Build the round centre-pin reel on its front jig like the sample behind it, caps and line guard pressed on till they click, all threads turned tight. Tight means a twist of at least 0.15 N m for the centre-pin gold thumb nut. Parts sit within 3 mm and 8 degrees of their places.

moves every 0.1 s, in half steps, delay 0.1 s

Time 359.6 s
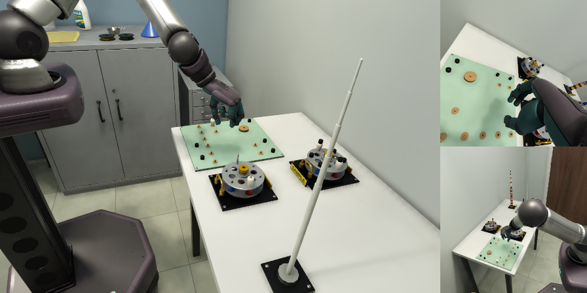C535 R512599422500600500600500492026t515526625i524567626m506568625r491540566l478539560e433489462

R458522639
R458530635
R461540625
R469546598500500500500
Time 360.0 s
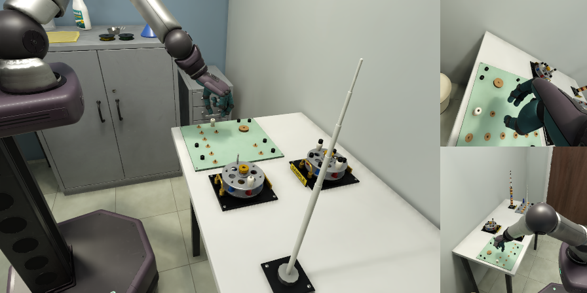C535 R505603446500600500600500492026t515526625i524567626m506568625r491540566l478539560e421488467

R480548565
R489536533
hold
hold
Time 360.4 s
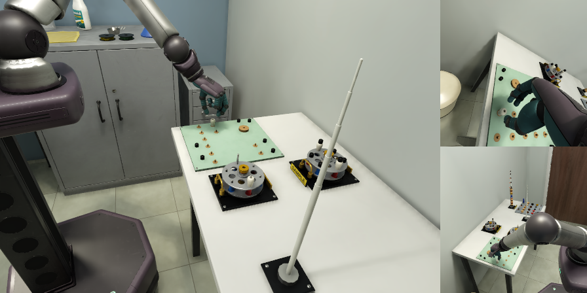C535 R502609457500600500600500492026t515526625i524567626m506568625r491540566l478539560e417492472

hold
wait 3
R500500496
R501500494
hold
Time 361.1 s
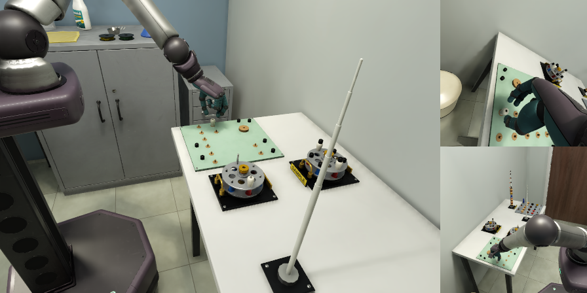C535 R502610457500600500600500492026t515526625i524567626m506568625r491540566l478539560e417493473

hold
hold
hold
R500512498
R500528498
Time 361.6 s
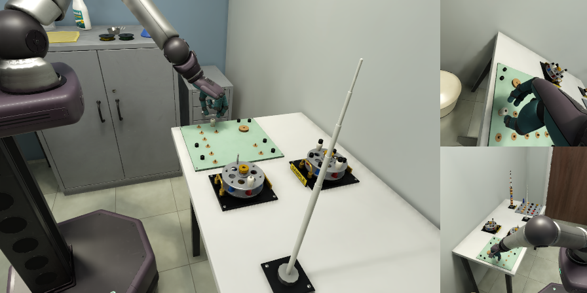C535 R502610457500600500600500492026t515526625i524567626m506568625r491540566l478539560e417494473

R500538500
R500540500
R500528498
hold
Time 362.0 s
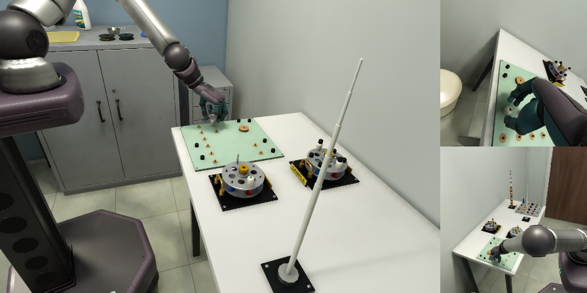C535 R502616457500600500600500492026t515526625i524567626m506568625r491540566l478539560e416501478

R498506498
Rt500506500i499493500m500495500
R498500498
Ri500493499m500495500
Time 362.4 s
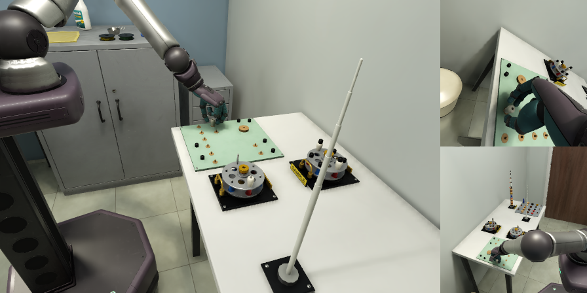C535 R502617457500600500600500492020t515529625i524563626m506565625r491540566l478539560e416504480

Rt500505500i500493499m500495500
Rt500505500i500494500m500495500
Rt500501500i500499500m500495500
Rt500499500m500495500
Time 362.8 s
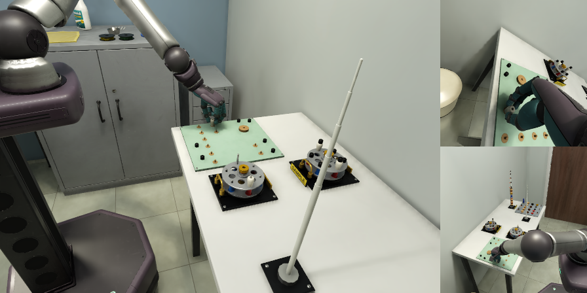C535 R502617457500600500600500492011t515533625i524557626m506559626r491540566l478539560e416504480

Rt501506498i499496498m500498498
R498496498t501508498i499495499r499501498l501500498
R498480498m500500499r500500497
R501458494r500500497l501500497
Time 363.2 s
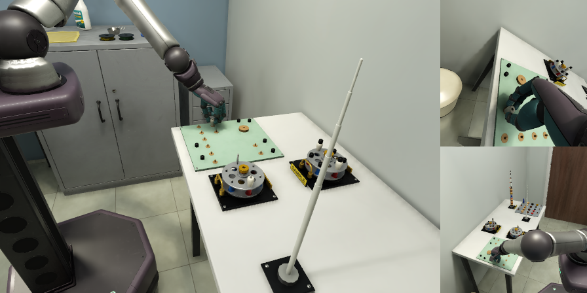C535 R502617457500600500600500492010t515534625i524557626m506559625r490540564l479539559e416504479

R504430478t500505499m500498500r500500497e516408437
R510410459l500501498
R518406431
R526414406
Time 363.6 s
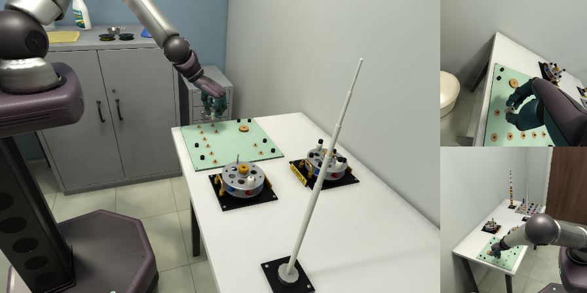C535 R503609455500600500600500491009t514534625i524557626m506559626r490540561l479539556e417493472

R530432386
R533446374
R534458368e548484458
R536468365t502506499m500498499r500501499
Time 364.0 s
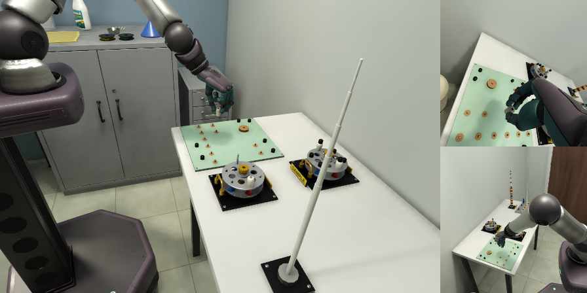C535 R507597439500600500600500492009t514533625i524557626m506559626r490540561l479540555e422482461

R536476363
R536484361
R536490361
R536496363
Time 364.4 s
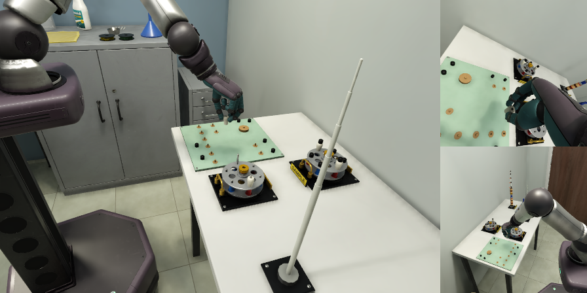C535 R514593416500600500600500492009t515534625i524557626m506559625r490541560l479540555e432482455

R536504365
R533514372
R525524402
R516532435
